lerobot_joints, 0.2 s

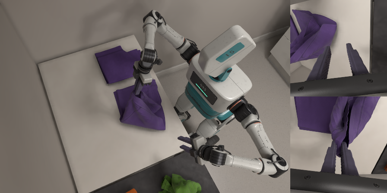R joints 141 37 -110 93 -60 90 -115, 473 -175 1051, 26 6 -96, 21 97 12, 11. L joints 124 65 -103 106 -45 75 -148, 423 175 989, 7 -63 -77, 17 77 -61, 39. Torso joints 205. Base. Camera 858 346 2243, -30 -35 -89, -82 56 6
{"right_j1.pos": 141.2, "right_j2.pos": 37.3, "right_j3.pos": -109.6, "right_j4.pos": 92.8, "right_j5.pos": -59.6, "right_j6.pos": 89.6, "right_j7.pos": -115.0, "right_grip.pos": 8, "left_j1.pos": 124.5, "left_j2.pos": 65.0, "left_j3.pos": -102.7, "left_j4.pos": 105.5, "left_j5.pos": -44.7, "left_j6.pos": 74.5, "left_j7.pos": -147.7, "left_grip.pos": 31, "t1.pos": 204.8, "forward.pos": 0.0, "left.pos": 0.0, "turn_left.pos": 0.0}

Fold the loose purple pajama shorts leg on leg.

{"right_j1.pos": 139.6, "right_j2.pos": 34.5, "right_j3.pos": -108.3, "right_j4.pos": 90.8, "right_j5.pos": -59.4, "right_j6.pos": 89.0, "right_j7.pos": -116.4, "right_grip.pos": 4, "left_j1.pos": 125.5, "left_j2.pos": 69.0, "left_j3.pos": -102.4, "left_j4.pos": 107.8, "left_j5.pos": -45.9, "left_j6.pos": 75.5, "left_j7.pos": -145.7, "left_grip.pos": 31, "t1.pos": 204.8, "forward.pos": 0.0, "left.pos": 0.0, "turn_left.pos": -2.2}
